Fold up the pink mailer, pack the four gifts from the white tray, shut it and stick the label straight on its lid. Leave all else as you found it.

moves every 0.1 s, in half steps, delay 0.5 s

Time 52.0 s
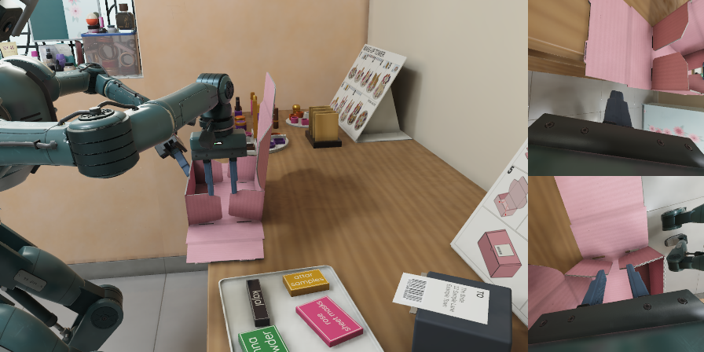C522 R475600478501600501401501490037e442550410 L447621554555567450491446417000e360563626

L504430498
L507430490504500500500
L507434481505500502500
L510436474505498502500
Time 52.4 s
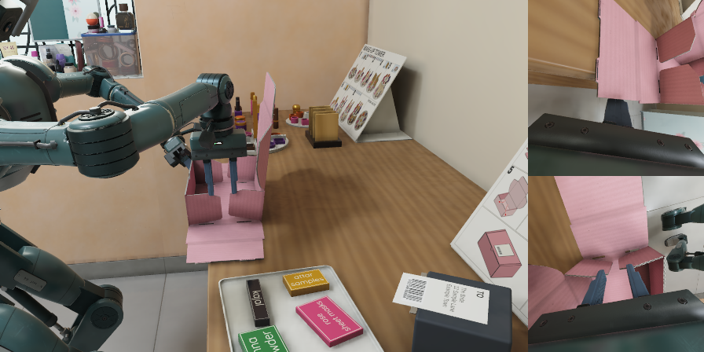C522 R475600478501600501401501490037e442550410 L455623556559563450489445417000e364563625

L513440466
L512444459503498501500e534472489
L513450450504498500500
L515458445505500502500
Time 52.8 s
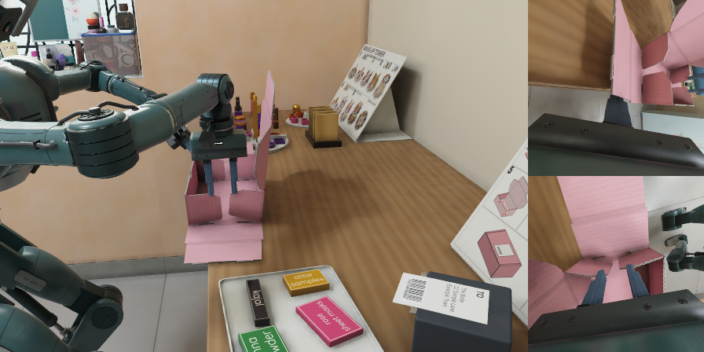C522 R475600478501600501401501490037e442550410 L456609556559565452489448415000e363559625

L518466443507498501500
L521476444510496502518
L522492455516496506500
L524504470521494508532
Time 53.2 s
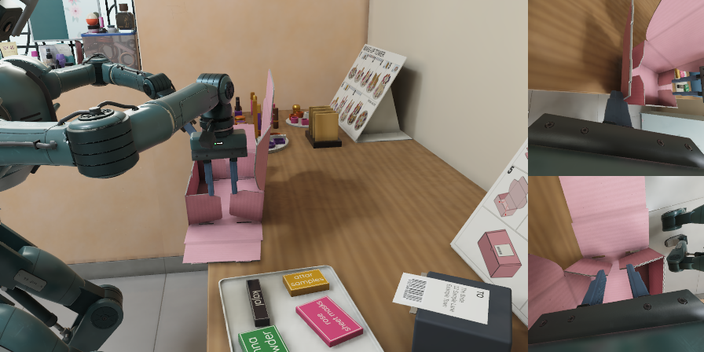C522 R475600478501600501401501490037e442550410 L458595549559567455491450414000e369554623

L524512480523494507500
L524512485525494506528
L523516488523494507500
L524518489523494507524e541474455
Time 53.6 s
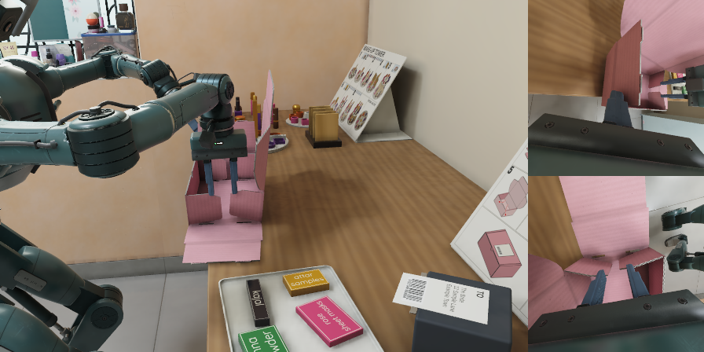C522 R475601478501600501401501490037e442550410 L460587538560569459493454411000e382549618

L524518494521494508500
L524520496521494508512
L531528497524494509500
L540534495526494508500
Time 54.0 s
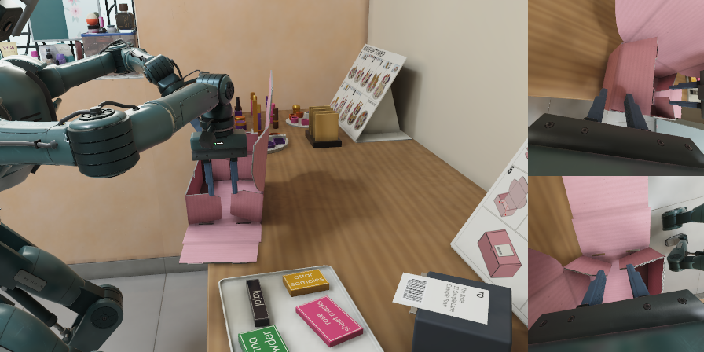C522 R475601478501600501400502490038e443550410 L465588532557579475499471404036e394543609

L535538495518494505500
L529540496508498503497
L528542498
L529546500503498501490
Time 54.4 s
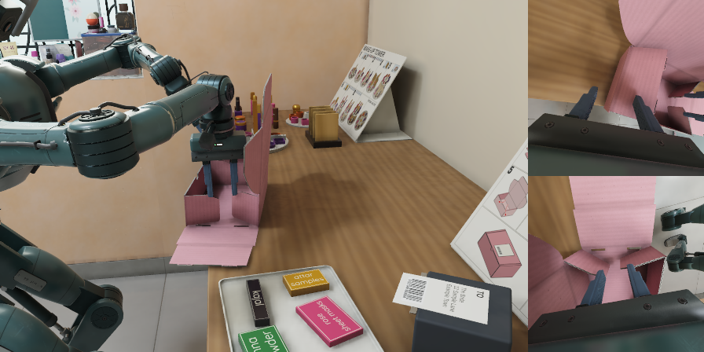C522 R475601478501600501400501490039e442551410 L470591531553584491505487401066e402539599

L529546502
L529542507502500499486
L526538510500500500500
R495528494 L525532513500500500481
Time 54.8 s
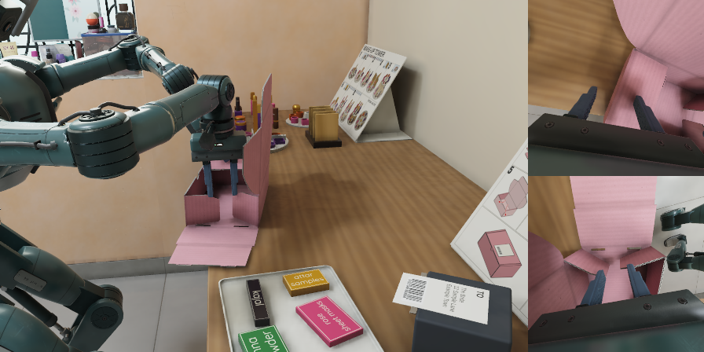C522 R475601478501600501400501490040e443551410 L477597529550587503508499400064e409539590

R495514494 L520526515
R496498491 L517520523503498501480
R498482490 L515516528
R500474489 L510514528503496503490
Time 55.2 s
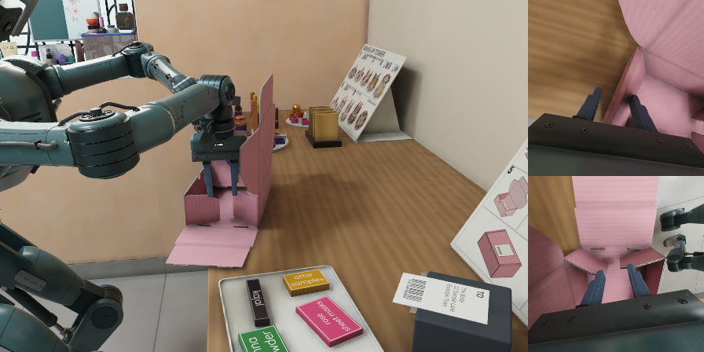C522 R475601478500600500400500490040e443551410 L482605529550587504508500400046e412544587

R501478497 L505514515502496504492
L501514508501498502493
L500514504501500502495
L499512503501500502495
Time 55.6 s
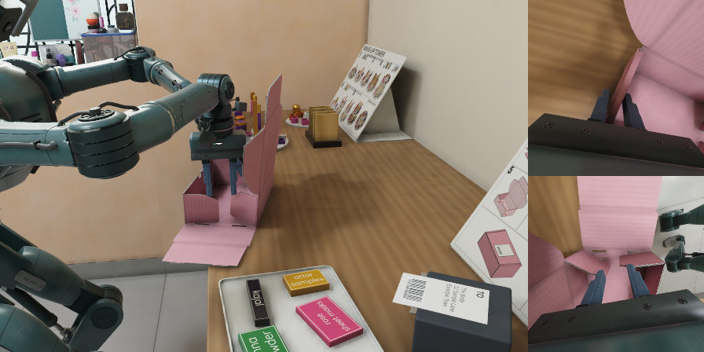C522 R474600477500600500401500490039e442550410 L486608529550586502506499400022e413547587

hold
hold
hold
R500502500
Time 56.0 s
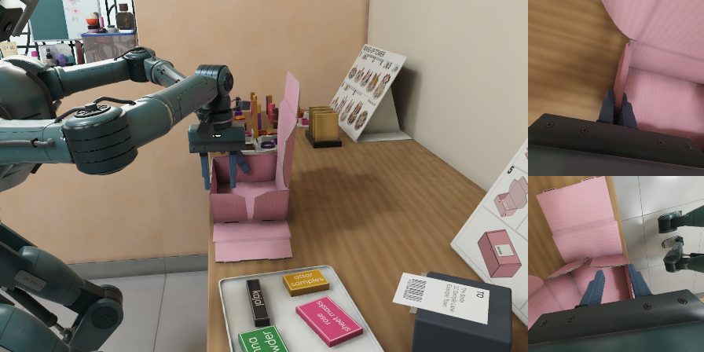C522 R474596476500600500401500490041e442548409 L487608533550587504508499400009e412547588

R499500498
hold
hold
hold
L499526503501500502506
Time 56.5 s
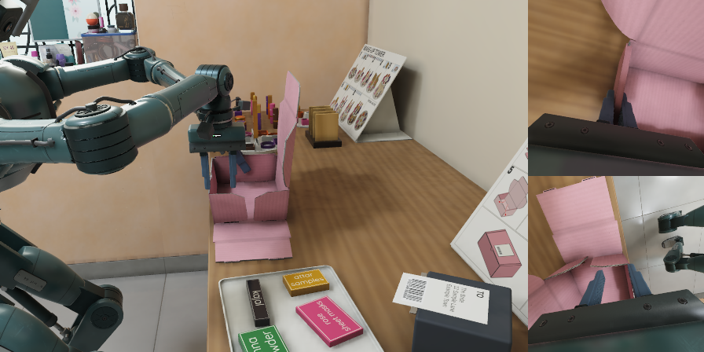C522 R474596476500600499401500490041e442548409 L487608533550587504508500400009e412547588

L499540503
L499554503
L499554503501500502506
L497544503
hold
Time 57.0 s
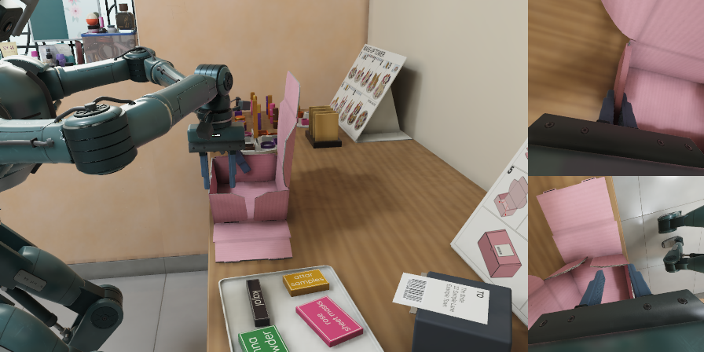C522 R474596476500600499401500490041e442548409 L487608533550587504508500400009e412547588

hold
hold
L499534503
L499538503
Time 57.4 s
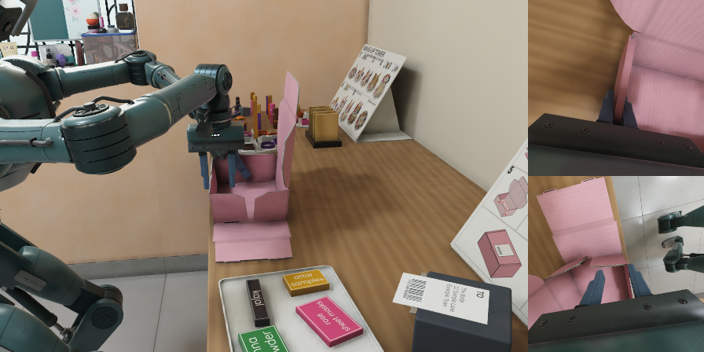C522 R474596476500600500401500490041e442548409 L487612533550586504508500400010e413549587

L499542503
L500544504
L500546504
L502546504
L502548504
